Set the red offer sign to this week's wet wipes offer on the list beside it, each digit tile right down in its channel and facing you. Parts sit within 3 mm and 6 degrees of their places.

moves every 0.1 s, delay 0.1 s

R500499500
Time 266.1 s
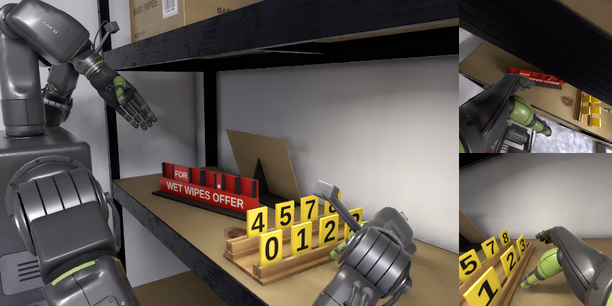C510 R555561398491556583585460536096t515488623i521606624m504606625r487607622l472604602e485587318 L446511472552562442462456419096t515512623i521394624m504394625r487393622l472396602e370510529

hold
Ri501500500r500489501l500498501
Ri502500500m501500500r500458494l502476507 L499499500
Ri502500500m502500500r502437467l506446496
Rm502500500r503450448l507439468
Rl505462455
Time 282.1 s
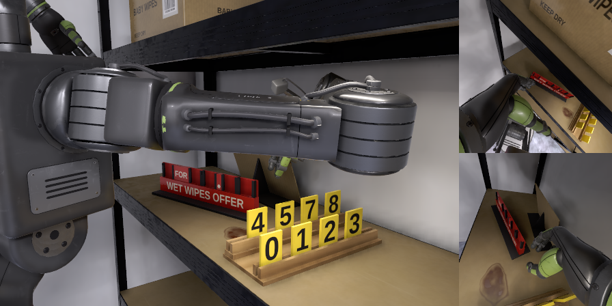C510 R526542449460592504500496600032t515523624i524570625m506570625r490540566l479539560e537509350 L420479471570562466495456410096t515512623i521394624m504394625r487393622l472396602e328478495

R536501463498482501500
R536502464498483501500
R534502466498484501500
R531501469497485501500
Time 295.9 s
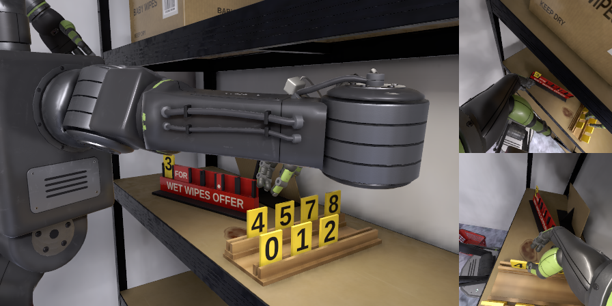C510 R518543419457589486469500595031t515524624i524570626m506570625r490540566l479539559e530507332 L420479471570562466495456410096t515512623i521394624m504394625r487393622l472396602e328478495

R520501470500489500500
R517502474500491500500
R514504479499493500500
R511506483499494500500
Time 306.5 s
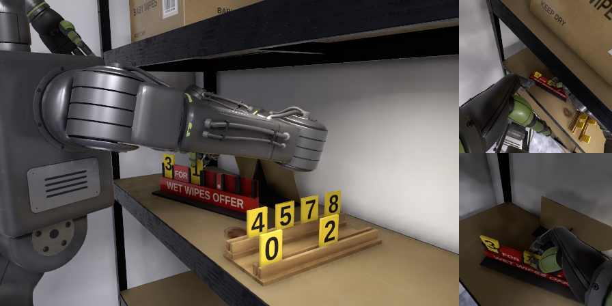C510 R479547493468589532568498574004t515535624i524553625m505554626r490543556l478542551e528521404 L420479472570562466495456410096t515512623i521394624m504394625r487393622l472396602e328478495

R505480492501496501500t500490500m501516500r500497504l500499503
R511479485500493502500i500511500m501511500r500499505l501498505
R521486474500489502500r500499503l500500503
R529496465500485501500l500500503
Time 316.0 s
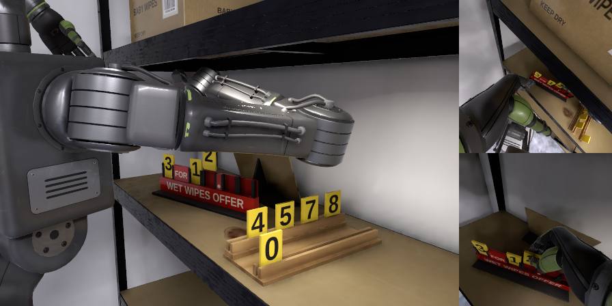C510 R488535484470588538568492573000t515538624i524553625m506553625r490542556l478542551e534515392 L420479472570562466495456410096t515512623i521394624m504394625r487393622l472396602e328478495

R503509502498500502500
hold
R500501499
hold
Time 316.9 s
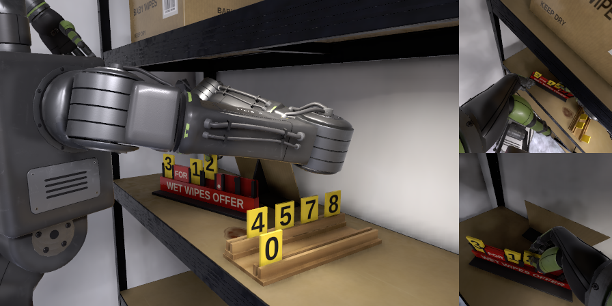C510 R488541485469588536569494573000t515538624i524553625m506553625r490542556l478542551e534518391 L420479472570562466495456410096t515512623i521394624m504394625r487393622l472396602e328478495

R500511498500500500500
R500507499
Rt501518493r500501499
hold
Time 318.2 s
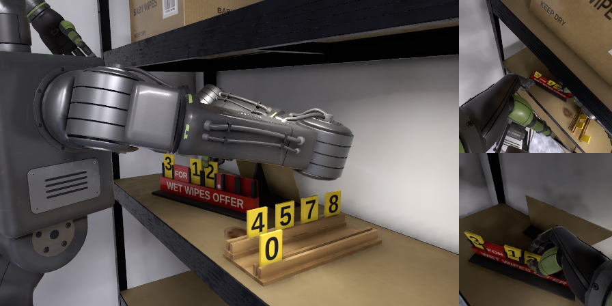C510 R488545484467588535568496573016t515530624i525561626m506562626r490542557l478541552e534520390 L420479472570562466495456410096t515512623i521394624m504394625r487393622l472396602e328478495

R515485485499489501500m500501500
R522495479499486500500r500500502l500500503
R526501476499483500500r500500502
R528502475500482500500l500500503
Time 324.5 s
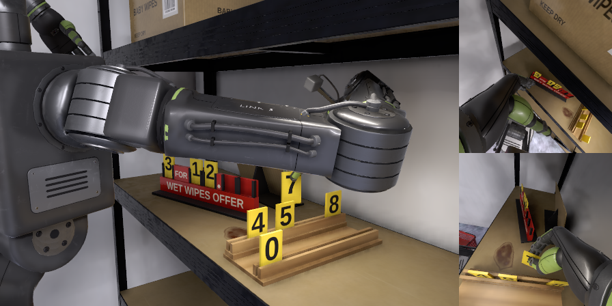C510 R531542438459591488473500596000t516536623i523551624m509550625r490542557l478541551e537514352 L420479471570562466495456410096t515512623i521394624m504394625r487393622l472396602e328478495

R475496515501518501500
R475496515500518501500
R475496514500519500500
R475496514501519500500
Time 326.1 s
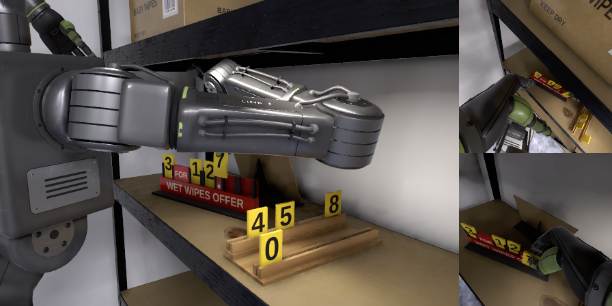C510 R496535467468590529566499575000t516536624i523551624m508550625r490542556l478542551e538512374 L420479472570562466495456410096t515512623i521394624m504394625r487393622l472396602e328478495

R509498509
R504499503i499494498m497489494r499501499
hold
hold
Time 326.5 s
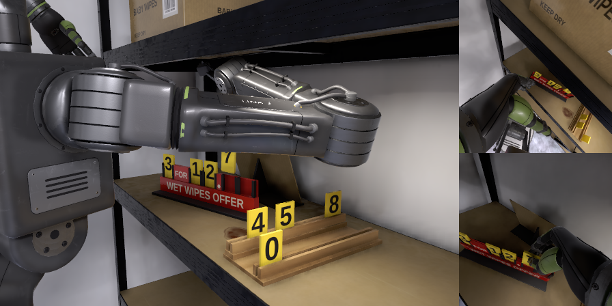C510 R501534473467590529566500575000t516536623i523551624m508550625r490543556l478542551e538512377 L420479472570562466495456410096t515512623i521394624m504394625r487393622l472396602e328478495

hold
R499499499500501500500
hold
hold
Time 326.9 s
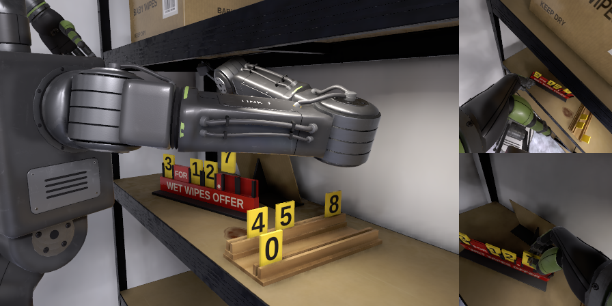C510 R501534473468590529566500575000t516536624i524551625m508550625r489543556l478542551e538512377 L420479471570562466495456410096t515512623i521394624m504394625r487393622l472396602e328478495

hold
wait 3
R501499498
hold
hold
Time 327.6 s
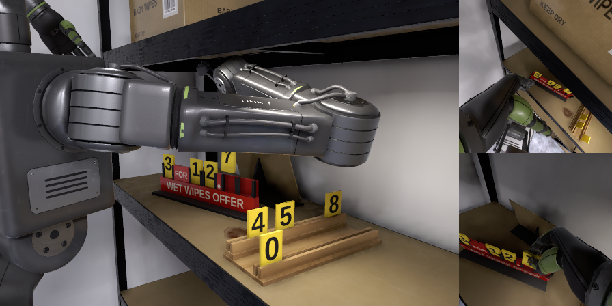C510 R501534473468590529567500575000t516536624i524551625m508550625r489543556l478542551e538512377 L420479472570562466495456410096t515512623i521394624m504394625r487393622l472396602e328478495

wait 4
R500500499505497498500
R500502499508494496500
R500504499506496497500
R501505499
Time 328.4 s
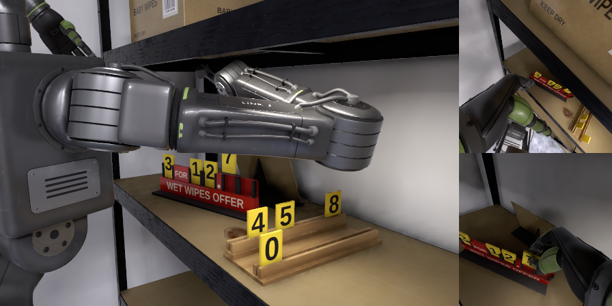C510 R501534473469589532564495577000t516536624i524551625m508550625r489543556l478542551e538513374 L420479472570562466495456410096t515512623i521394624m504394625r487393622l472396602e328478495

R501507500
R501508501e500502498
R500505500e500499499
R500501499
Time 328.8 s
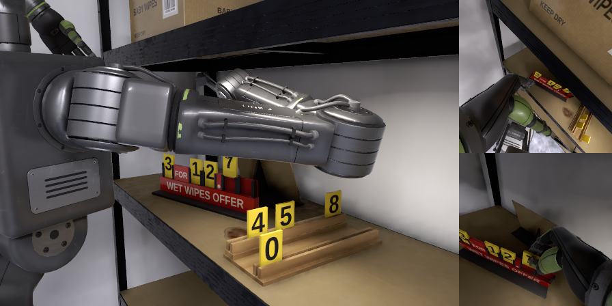C510 R502537474470589534562491578000t516536624i524551625m508550625r489543556l478542551e538515372 L420479471570562466495456410096t515512623i521394624m504394625r487393622l472396602e328478495

hold
hold
R500506498
R499513498
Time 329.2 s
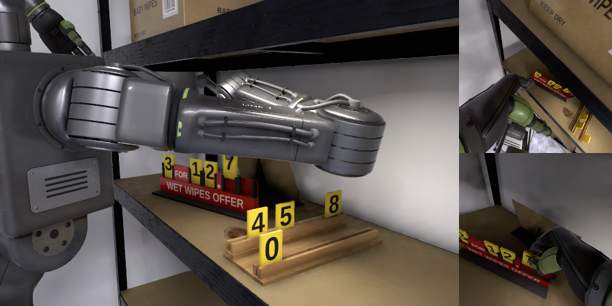C510 R502538474470589535562491578000t516536624i524551625m508550625r489543556l478542551e538515372 L420479471570562466495456410096t515512623i521394624m504394625r487393622l472396602e328478495

R499516499
R500515499
R500511499
R500507499
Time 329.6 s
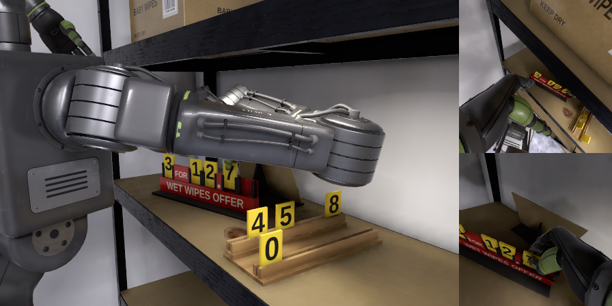C510 R502545473470589534562491578000t516536624i524551625m508550625r489543556l478542551e538518371 L420479472570562466495456410096t515512623i521394624m504394625r487393622l472396602e328478495

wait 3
R500500499t500508498i499497499m498494497
Rt500501500i500499500m500499500
Rt500498500i500502500m500502500
R499499498t500496500i500504500m501504500
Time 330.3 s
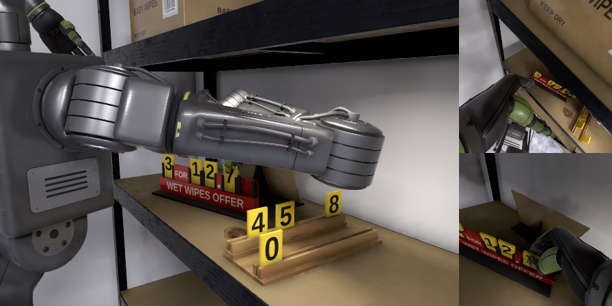C510 R502546474470589535562491578001t517535624i524552625m508550626r489543556l478542551e537519371 L420479471570562466495456410096t515512623i521394624m504394625r487393622l472396602e328478495

R499493498499500500500t499490500i500513500m501516500r500499502l500499501
R499485498498501501500t499486500i500517500m500520499r501496503l501498505
R499477496496501502500t499492500m499515499r500499505l500499503
R501474493495499502500t499499500m498506500r500499503l501499505
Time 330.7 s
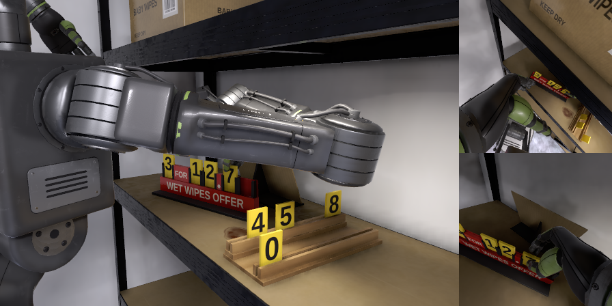C510 R502544473469589533563493577023t516525624i524563625m509564625r490541558l478541553e538517372 L420479472570562466495456410096t515512623i521394624m504394625r487393622l472396602e328478495

R506482486496493502500m498501500r500501505l501499504
R510494479498487501500
R514500476499484501500r500501503l501499502
R515503475500482501500r500500502
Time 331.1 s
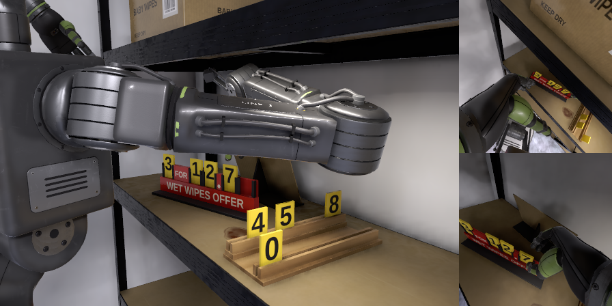C510 R503537467464590525555499583031t515524624i524570625m507570625r490541563l479539558e538513366 L420479472570562466495456410096t515512623i521394624m504394625r487393622l472396602e328478495

R514504475500482501500l500500501
R514503476500482501500
R513503476500482501500r500499501
R513503476500481500500
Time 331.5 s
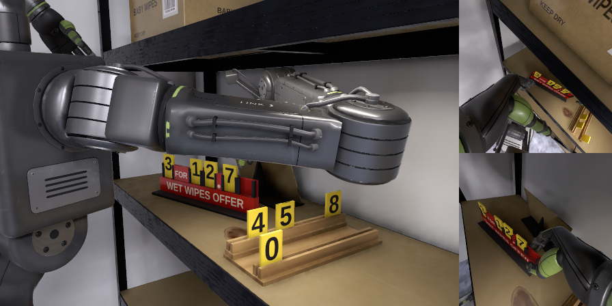C510 R509539456458590514531500595031t515524624i524570625m507570625r490541565l479539559e537512353 L420479471570562466495456410096t515512623i521394624m504394625r487393622l472396602e328478495

R513504475500481500500
R513503475500482501500
R513503475500482501500
R513503476500481500500
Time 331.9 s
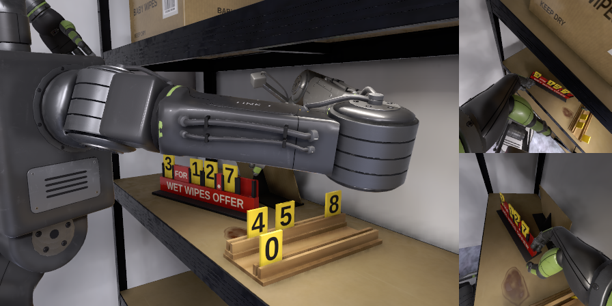C510 R515540445455589502504500600031t515524624i524570625m507570625r490540566l479539560e535512346 L420479471570562466495456410096t515512623i521394624m504394625r487393622l472396602e328478495

R512503476499481500500
R511504476499482500500
R511503478500483500500
R510502480500485500500
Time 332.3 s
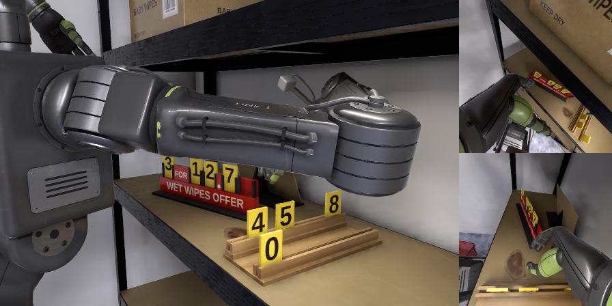C510 R521542434455589489476500597031t515524624i524570625m507570625r490540566l479539560e535513344 L420479471570562466495456410096t515512623i521394624m504394625r487393622l472396602e328478495

R508502482500486501500e501498502
R507502484499488501500
R506501487499490500500
R504502489500492500500
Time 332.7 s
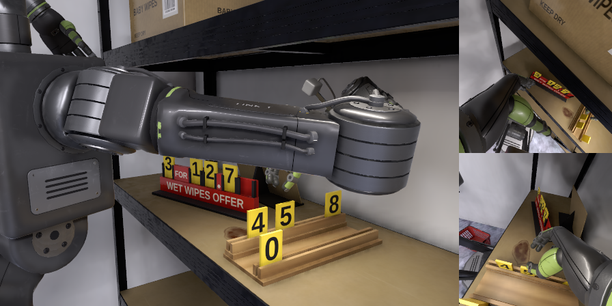C510 R525544426458588480457499590031t515524624i524570625m507570625r490540566l479539560e535512345 L420479471570562466495456410096t515512623i521394624m504394625r487393622l472396602e328478495

R503503492500495500500
R502504494500497500500
R500503497500498500500
hold
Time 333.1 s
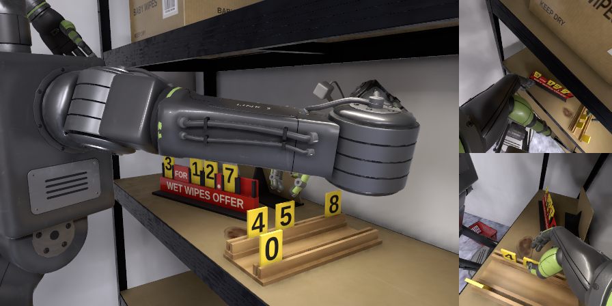C510 R527545422459588476449499586031t515524624i524570625m507570625r490540566l479539560e535513345 L420479471570562466495456410096t515512623i521394624m504394625r487393622l472396602e328478495

hold
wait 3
R498499500
hold
hold
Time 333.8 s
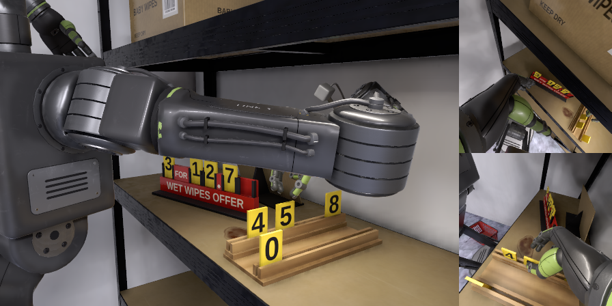C510 R527546422460588476448499585031t515524624i524570625m507570625r490540566l479539560e535513346 L420479471570562466495456410096t515512623i521394624m504394625r487393622l472396602e328478495

hold
R499505499t500504500i500496500m500496500
R500512499499501499500
R500515499t500504500i500496500m500496500
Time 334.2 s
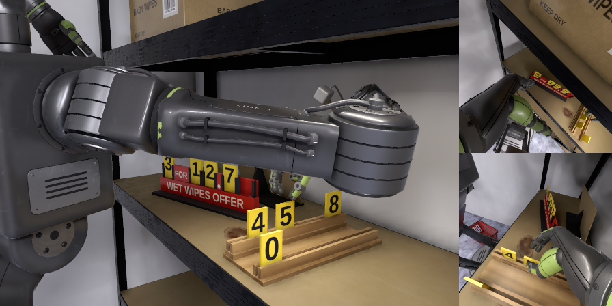C510 R527547422460588476448499585030t515525624i524569625m507570625r490540566l479539560e535513346 L420479471570562466495456410096t515512623i521394624m504394625r487393622l472396602e328478495

R499514499t500503500i500496500m500496500
R499512499t500503500i500496500m500496500
R499509499t500503500i500496500m500496500
Rt500503500i500496500m500496500
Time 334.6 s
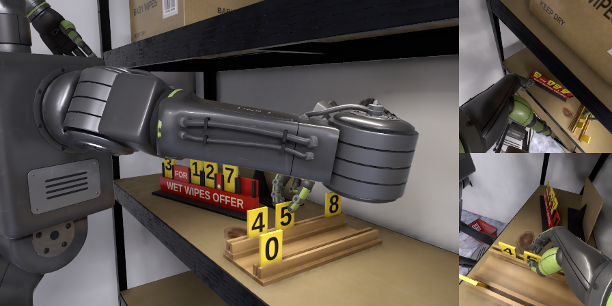C510 R527554422460588476449501586018t515530624i524563625m507563625r490540566l479539560e535515345 L420479471570562466495456410096t515512623i521394624m504394625r487393622l472396602e328478495

Rt500503500i500496500m500496500
Rt500503500i500496500m500496500
Rt500504500i500496500m500496500
Ri500496500m500496500
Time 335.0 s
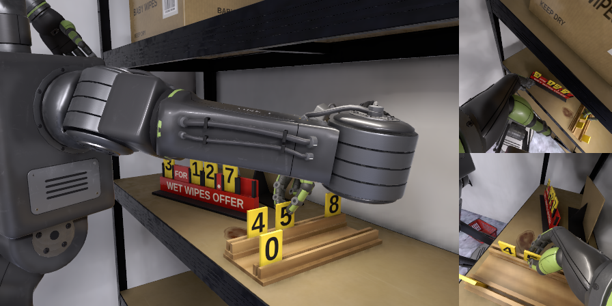C510 R527554422460588476449501586011t515533624i524559625m507559625r490540566l479539560e535515345 L420479471570562466495456410096t515512623i521394624m504394625r487393622l472396602e328478495

Rt500504500i500495500m500495500
Rt500504500i500495500m500495500
Rt499502500i500495500m500495500
Rt500506498i499498499m499498499
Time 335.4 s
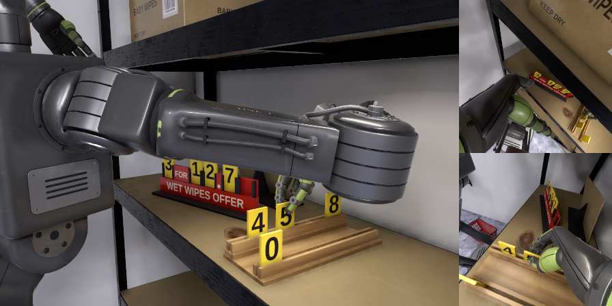C510 R527554422460588476449501586002t515536625i524554626m507554626r490540566l479539560e535515345 L420479471570562466495456410096t515512623i521394624m504394625r487393622l472396602e328478495

Rt501514495i498496498m499496497r500500497l501500498
Rt502521491i497493496m499493495
Rt502519492m499492495r500500497l501500497
Rt502518493i498490496m499490495r500500497l501500497
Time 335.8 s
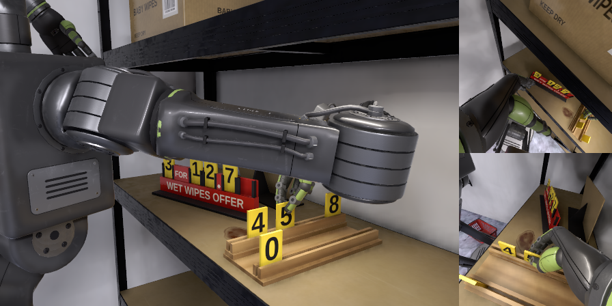C510 R527554422460588476449501586000t515539624i523554625m506554625r490540564l479539558e535515345 L420479471570562466495456410096t515512623i521394624m504394625r487393622l472396602e328478495

R499498500r500500497
R499490500r500500497l500500498
R499479500500501500500r500500497l500500498
R497473502500504500500
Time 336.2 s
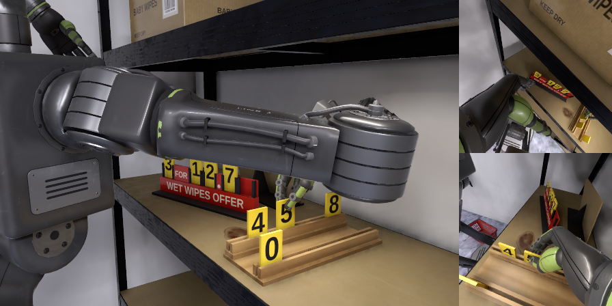C510 R527552422460588476449501586000t515538624i524553625m506553625r490540560l479539555e535515346 L420479471570562466495456410096t515512623i521394624m504394625r487393622l472396602e328478495

R495472506500507500500r500501498l500501498
R493480511500512500500
R491489516500516500500
R489494518500518500500r499501499l500501499
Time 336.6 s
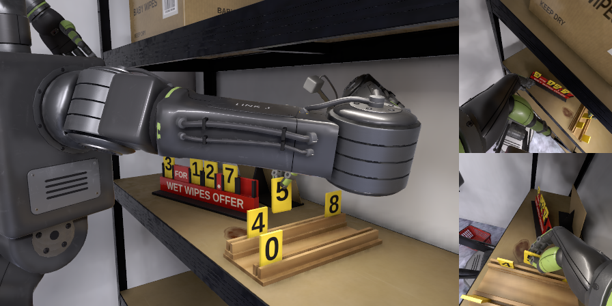C510 R525542426457588481462501592000t515538624i524553625m506553625r490541558l479540552e535513344 L420479471570562466495456410096t515512623i521394624m504394625r487393622l472396602e328478495

R489494518501519500500
R489493517501519500500
R488493517501519500500r500501499l500501499
R488493518501519500500
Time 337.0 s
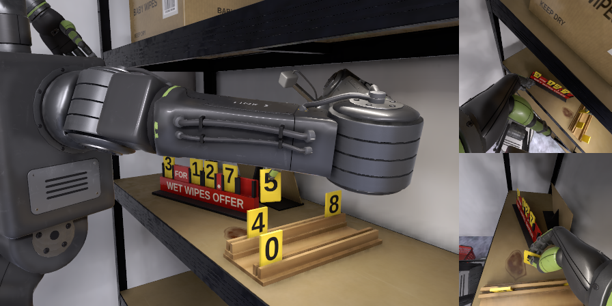C510 R521540434453588493486500599000t515538624i524553625m506553625r490541557l478541552e534511342 L420479471570562466495456410096t515512623i521394624m504394625r487393622l472396602e328478495

R489494518501519500500
R489494518500519500500
R488493517500519501500e501496502
R488493518501520501500e502495505
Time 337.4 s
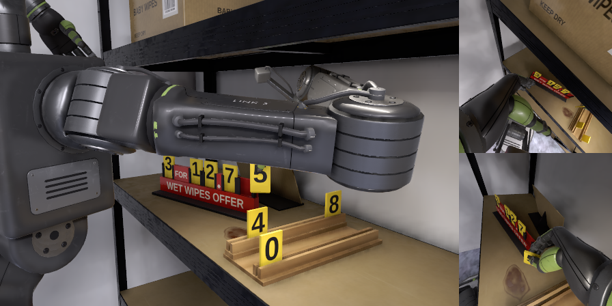C510 R517538443453588507514500599000t515538624i524553625m506553625r490542556l478542551e534511341 L420479471570562466495456410096t515512623i521394624m504394625r487393622l472396602e328478495

R488493518501520500500
R488495517500519500500
R489494516500518500500
R490494515500516500500
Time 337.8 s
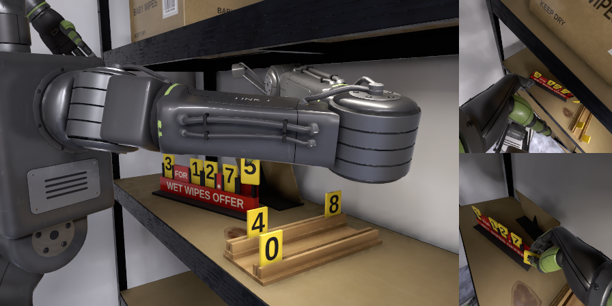C510 R512536452457588521542499591000t515538624i524553625m506553625r490542556l478542551e535509346 L420479471570562466495456410096t515512623i521394624m504394625r487393622l472396602e328478495

R491494514500515500500
R493496514501513500500 L499499499
R496496513501510500500
R502497513500506500500
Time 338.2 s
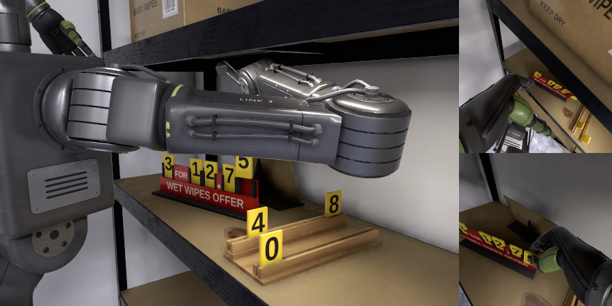C510 R509534460463588531563499578000t515538624i524553625m506553625r490542556l478542551e538510354 L420479471570562466495456410096t515512623i521394624m504394625r487393622l472396602e328478495

R507499512500503500500
R505500507
hold
hold
